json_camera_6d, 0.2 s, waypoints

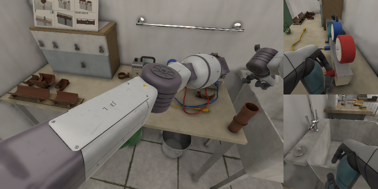R 615 -56 738, 5 29 96, 95 28 -13, 20, tips 24 30 134, 25 86 136, 9 54 92. L 293 -84 887, 13 29 95, 99 -3 -12, 3, tips 20 -41 132, 27 -73 134, 9 -56 78. Base. Head 16 43. Camera 592, 0 -73 -69
{"right": {"position": [0.615, -0.056, 0.738], "rotation": [0.303, -0.916, 0.264, 0.952, 0.278, -0.130], "gripper": 0.020, "thumb": [0.024, 0.030, 0.134], "index": [0.025, 0.086, 0.136], "middle": [0.009, 0.054, 0.092]}, "left": {"position": [0.293, -0.084, 0.887], "rotation": [0.009, -0.956, 0.294, 0.992, -0.028, -0.124], "gripper": 0.003, "thumb": [0.020, -0.041, 0.132], "index": [0.027, -0.073, 0.134], "middle": [0.009, -0.056, 0.078]}, "base": [0.000, 0.000, 0.000], "head": [0.271, 0.756]}

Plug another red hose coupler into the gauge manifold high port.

{"right": {"position": [0.615, -0.056, 0.737], "rotation": [0.303, -0.916, 0.263, 0.952, 0.277, -0.130], "gripper": 0.020, "thumb": [0.024, 0.030, 0.134], "index": [0.025, 0.086, 0.136], "middle": [0.009, 0.054, 0.092]}, "left": {"position": [0.293, -0.083, 0.885], "rotation": [0.006, -0.956, 0.292, 0.992, -0.031, -0.124], "gripper": 0.000, "thumb": [0.024, -0.054, 0.127], "index": [0.030, -0.061, 0.128], "middle": [0.009, -0.056, 0.078]}, "base": [0.000, 0.000, 0.000], "head": [0.272, 0.756]}
